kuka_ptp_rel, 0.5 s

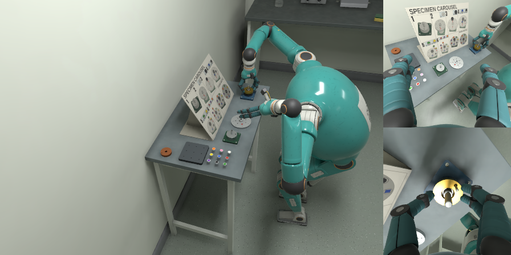R joints 123 77 -76 132 -74 88 45, 388 -169 47, -1 -2 -100, -80 -60 2, 50, tips 0 -33 145, 12 34 146, -12 33 146. L joints 22 80 86 131 -52 93 -69, 301 300 298, 61 -60 -52, -66 -75 9, 126, tips 0 75 145, 12 -74 147, -12 -74 147. Torso joints 330. Base. Camera 204 1354 1143, 26 -69 -67, -96 -28 -8

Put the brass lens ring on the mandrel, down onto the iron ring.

R: PTP_REL {A1 -1.27, A2 -0.28, A3 -0.56, A4 0.34, A5 -1.61, A6 -0.87, A7 0.25}
R: GRIP(34.6)
L: PTP_REL {A1 -0.02, A2 0.03, A3 -0.07, A4 -0.01, A5 -0.04, A6 -0.06, A7 -0.02}
